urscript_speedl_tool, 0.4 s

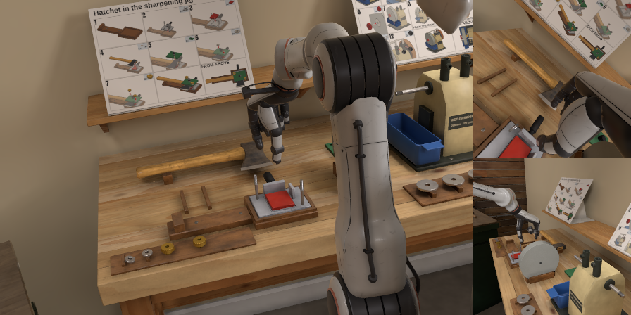R 14 606 1245, 0 100 -2, -40 1 92, 47, tips 21 19 177, 21 113 178, 9 62 106, -14 57 94, -30 55 85. Base. Camera 743, -5 45 89, 99 10 0

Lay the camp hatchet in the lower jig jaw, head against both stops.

speedl(in_tool([-0.008, 0.048, 0.001, -0.09, 0.07, 0.69]), a=5)
rq_move(169)
set_thumb([0.001, 0.002, 0.000])
set_index([0.000, 0.000, 0.000])
set_middle([0.000, 0.000, 0.000])
set_ring([0.000, 0.000, 0.000])
set_little([0.000, 0.000, 0.000])
set_base([0.000, 0.000, 0.000])
